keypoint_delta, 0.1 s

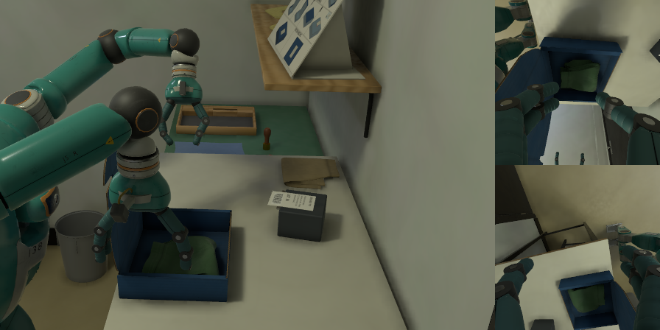R -143 503 718, 0 100 1, -99 0 17, 116, tips 0 -67 146, 12 66 147, -12 66 147. L -138 529 1243, 2 88 -48, 100 -1 2, 47, tips 0 33 145, 12 -32 147, -12 -32 146. Base. Camera 765, 2 43 90, 100 -4 0

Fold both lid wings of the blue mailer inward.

R496500502482501489519499517t500508499i500490499m500490499 L498499505496500500505500500t500494498i500505499m500504499
